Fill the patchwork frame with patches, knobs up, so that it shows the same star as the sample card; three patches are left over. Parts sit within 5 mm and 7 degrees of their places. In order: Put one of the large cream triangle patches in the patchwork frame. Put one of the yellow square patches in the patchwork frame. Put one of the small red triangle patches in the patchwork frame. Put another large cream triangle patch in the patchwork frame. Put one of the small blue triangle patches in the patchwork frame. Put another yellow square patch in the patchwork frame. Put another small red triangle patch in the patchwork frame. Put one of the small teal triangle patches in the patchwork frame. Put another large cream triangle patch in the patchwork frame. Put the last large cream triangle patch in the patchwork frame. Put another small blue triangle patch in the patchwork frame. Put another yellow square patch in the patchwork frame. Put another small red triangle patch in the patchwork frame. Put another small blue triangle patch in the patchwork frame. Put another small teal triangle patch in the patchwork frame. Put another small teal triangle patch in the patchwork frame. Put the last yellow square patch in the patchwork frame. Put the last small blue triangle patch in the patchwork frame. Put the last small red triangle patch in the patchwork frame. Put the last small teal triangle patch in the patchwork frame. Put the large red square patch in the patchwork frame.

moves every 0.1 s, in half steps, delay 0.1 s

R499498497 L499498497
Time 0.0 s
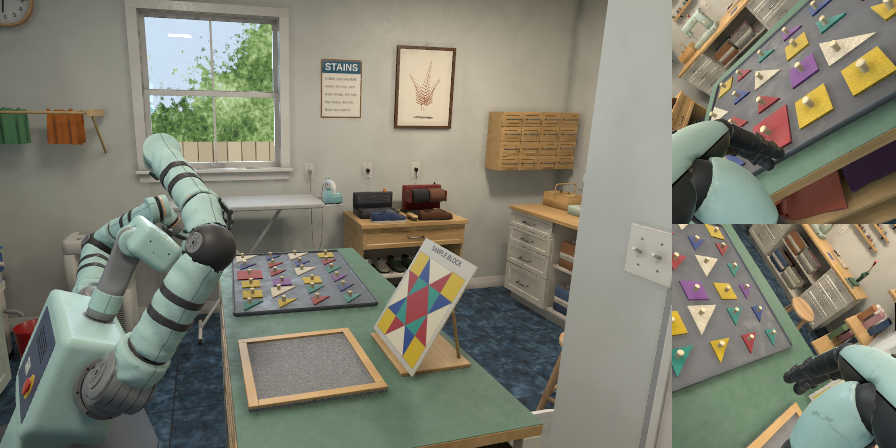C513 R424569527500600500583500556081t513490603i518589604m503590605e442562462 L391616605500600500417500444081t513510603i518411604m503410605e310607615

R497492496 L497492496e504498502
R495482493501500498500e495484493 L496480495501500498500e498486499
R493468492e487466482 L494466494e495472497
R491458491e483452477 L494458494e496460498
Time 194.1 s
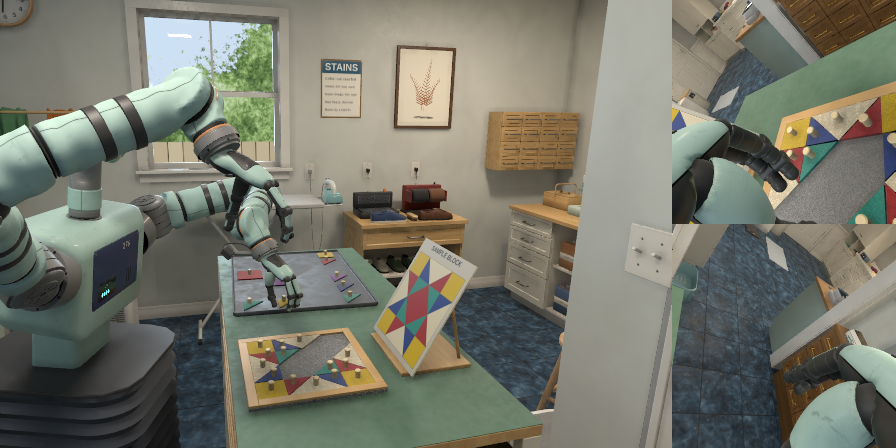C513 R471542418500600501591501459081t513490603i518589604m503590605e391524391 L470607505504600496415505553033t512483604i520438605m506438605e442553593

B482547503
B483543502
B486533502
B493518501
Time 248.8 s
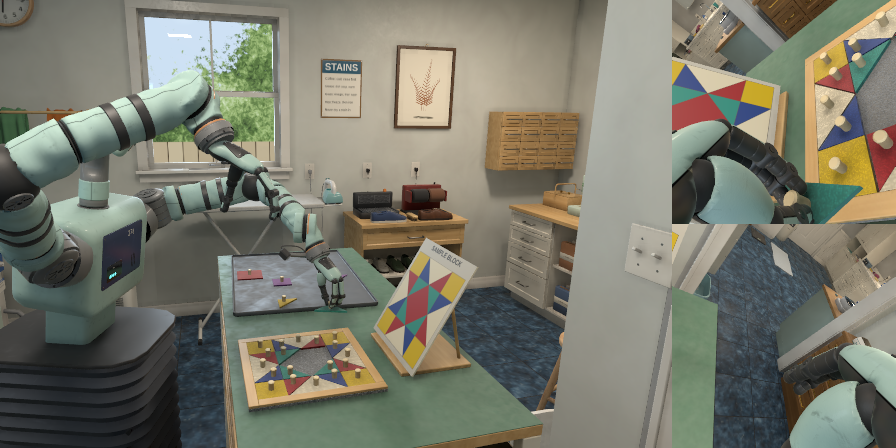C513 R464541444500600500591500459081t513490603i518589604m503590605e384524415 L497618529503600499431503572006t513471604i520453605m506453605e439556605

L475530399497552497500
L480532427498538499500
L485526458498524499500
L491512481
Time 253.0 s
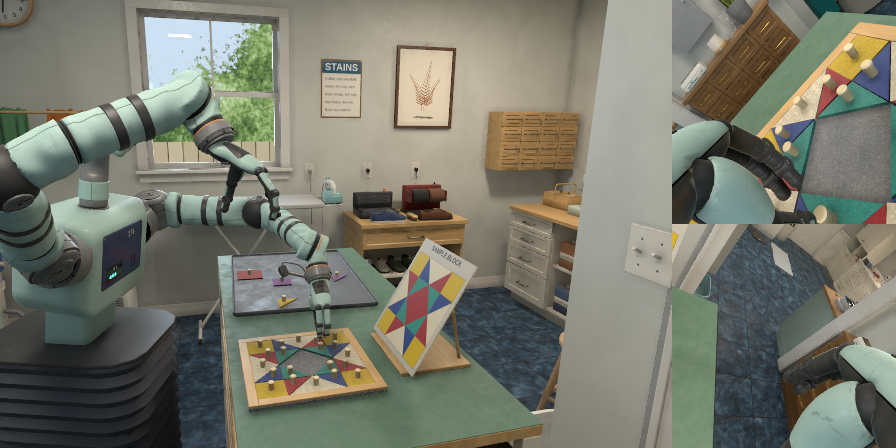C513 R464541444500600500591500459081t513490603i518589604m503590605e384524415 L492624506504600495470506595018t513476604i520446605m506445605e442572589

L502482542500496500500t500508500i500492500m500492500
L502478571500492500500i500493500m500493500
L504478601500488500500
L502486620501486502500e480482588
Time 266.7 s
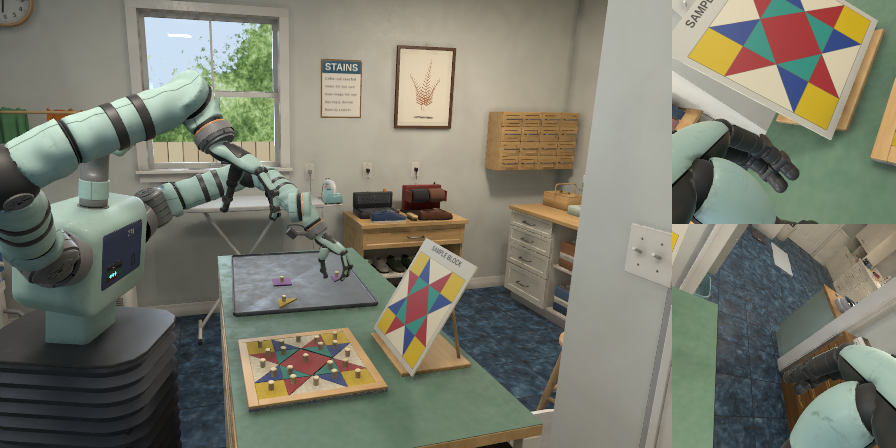C513 R464541444500600500591500459081t513490603i518589604m503590605e384524415 L499607552500600500403500523033t513483604i520438606m506438605e432547616

hold
hold
hold
hold
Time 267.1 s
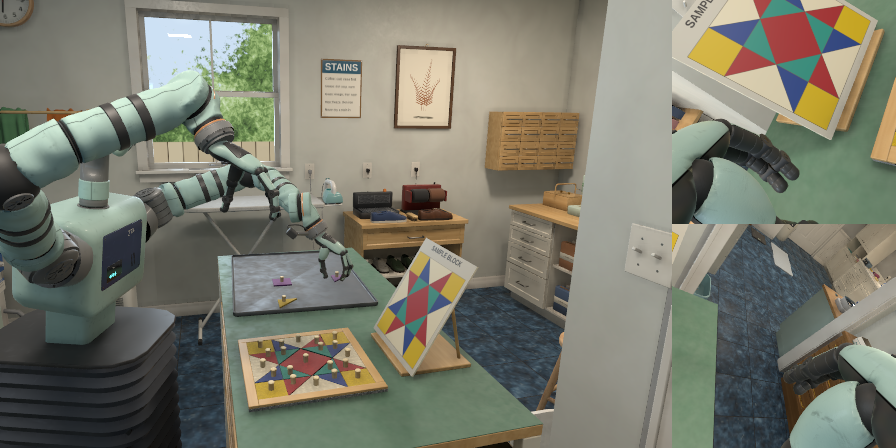C513 R464541444500600500591500459081t513490603i518589604m503590605e384524415 L499607552500600500403500523033t513483604i520438606m506438605e432547616

done
